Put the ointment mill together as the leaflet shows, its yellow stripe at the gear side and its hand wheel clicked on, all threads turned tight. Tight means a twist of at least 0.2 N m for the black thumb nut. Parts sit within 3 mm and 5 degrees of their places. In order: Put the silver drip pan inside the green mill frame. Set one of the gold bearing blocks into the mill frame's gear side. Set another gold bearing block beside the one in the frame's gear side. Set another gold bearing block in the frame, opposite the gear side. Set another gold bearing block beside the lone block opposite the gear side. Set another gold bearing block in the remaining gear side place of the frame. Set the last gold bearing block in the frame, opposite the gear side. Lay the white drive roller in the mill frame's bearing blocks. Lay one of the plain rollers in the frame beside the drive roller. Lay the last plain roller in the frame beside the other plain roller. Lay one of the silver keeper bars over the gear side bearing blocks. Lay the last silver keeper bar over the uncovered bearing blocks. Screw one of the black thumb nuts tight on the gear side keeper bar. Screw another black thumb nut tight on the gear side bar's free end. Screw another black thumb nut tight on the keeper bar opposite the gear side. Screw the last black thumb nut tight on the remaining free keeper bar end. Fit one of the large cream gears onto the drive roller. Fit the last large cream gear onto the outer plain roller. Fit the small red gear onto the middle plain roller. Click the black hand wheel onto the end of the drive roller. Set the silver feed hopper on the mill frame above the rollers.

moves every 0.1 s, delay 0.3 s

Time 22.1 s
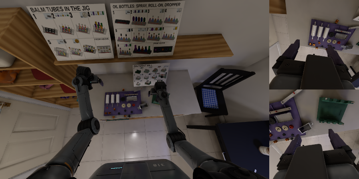C569 R547714316500600500600500506094e560655226 L416688331500600500600500506094e435645246

hold
L498503497
L495508492500501500500
L490517483500503500500
L485525475500505500500
L481530469500506500500
L479532467500507500500
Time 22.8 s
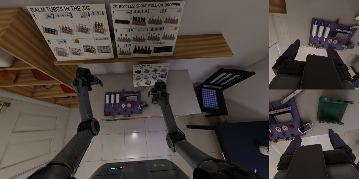C569 R547714316500600500600500506094e560655226 L414691329500600500600500505094e435646244

L478531466500513500500
L478528465500522500500
L480520468500531500500
L483511473500537500500
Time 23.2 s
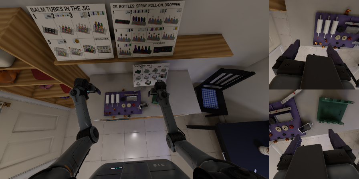C569 R547714316500600500600500506094e560655226 L406704315500600500600500494094e433651233

L485506477500541500500
L486505478500542500500
L487505479500538500500
L488504482500533500500
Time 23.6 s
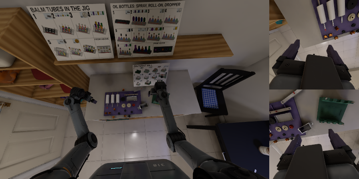C569 R547714316500600500600500506094e560655226 L398712302500600500585500447094e431653225

L491503487500525500500
L495502492499516500500
L498501496499508500500
hold
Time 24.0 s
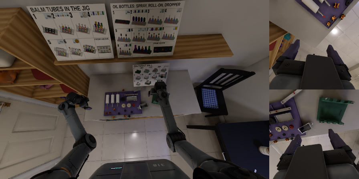C569 R547714316500600500600500506094e560655226 L392714293500600501544500410094e429654222

hold
hold
B500497498
B501489494
B502478489
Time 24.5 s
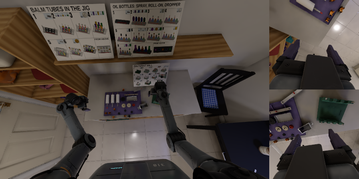C569 R547714316500600500600500506094e560655226 L391714292500600500534500406094e429654222

B503466483
B504456478
B504449473
B504443470
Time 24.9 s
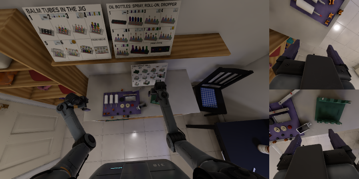C568 R553711320500600500600500506094e567651231 L398710296500600500535500406094e436650226

B504438468
B505435467
B505435466
B505437467
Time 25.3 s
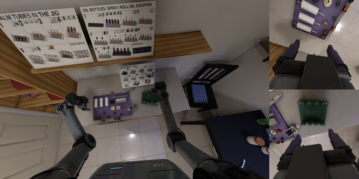C569 R555710318500600500600500506094e568651228 L399710294500600500534500406094e436649225

B504441469
B504446472
B503453475
B503462480
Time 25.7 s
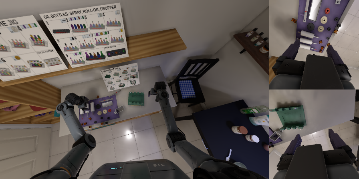C568 R557707320500600500600500505094e569648230 L401707298500600500533500406094e437646228

B503471485
B502482491
hold
hold
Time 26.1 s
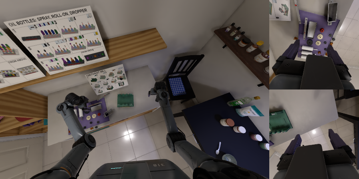C569 R550709317500600500600500505094e562650228 L394709295500600500534500406094e430648225

hold
hold
hold
hold
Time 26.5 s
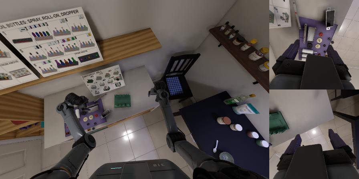C569 R544711317500600500600500506094e557652227 L388711293500600500534500406094e425650223

hold
R500501500 L500502500
R500506500e500506500 L500506500e500506500
R500513500e500513500 L500512500e502513501
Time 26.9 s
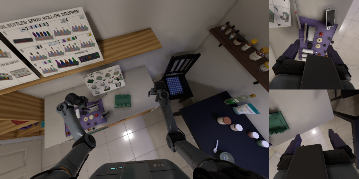C569 R544711317500600500600500506094e557652227 L388711293500600500534500406094e426650224

R500518500e500519500 L500518499e501519501
R500522500e500520500 L500523500e497520498
R500526500e500520500 L500526500e493520495
R500524500e500520500 L500524500e495520497
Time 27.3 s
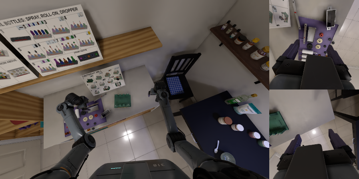C568 R546707317500600500600500506094e560646228 L391706293500600500535500406094e428645223

R500520500e500520500 L499520500e499520500
R500519500e500520500 L500519500e501520501
R500520500e500520500 L501520500e500520500
R500520500e500520500 L500520500e500520500
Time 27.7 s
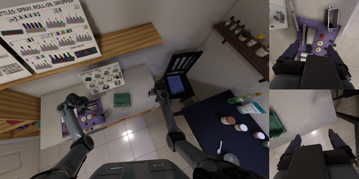C568 R548709318500600500600500506094e562647229 L392709294500600500535500406094e427646223

R500519500e500520500 L500520500e501520500
R500519500e500520500 L500519500e501520500
R500519500e500520500 L500519500e502520501
R500520500e500520500 L500520500e500520501
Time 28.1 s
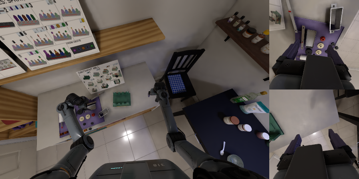C569 R547714319500600500600500507094e561651230 L391713294500600500535500406094e427650223

R500520500e500520500 L500520500e500520500
R500519500e500520500 L500519500e501520500
R500516500e500520500 L500516500e505520503
R500511500e500518499 L500511500e508518505
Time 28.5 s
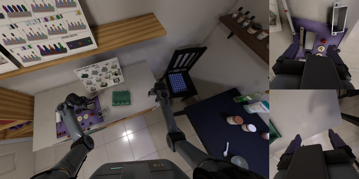C569 R547713315500600500600500506094e561651225 L392713291500600500535500406094e427649220

hold
hold
hold
hold
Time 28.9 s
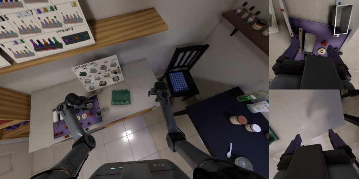C569 R549710314500600500600500506094e562651225 L393710290500600500534500406094e430649221

hold
L493506500500500500468
L484512499
L472519498e467495490
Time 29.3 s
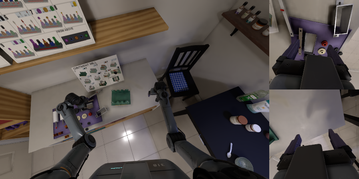C569 R549710314500600500600500506094e562651225 L393710291500600500534500406094e430649221

L468524498e462492490
L476523498
L487518499
L496510499
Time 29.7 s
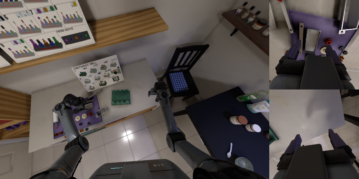C569 R549710314500600500600500506094e562651225 L385716290500600499535499406079e421648219

hold
L500500500
hold
L500502500
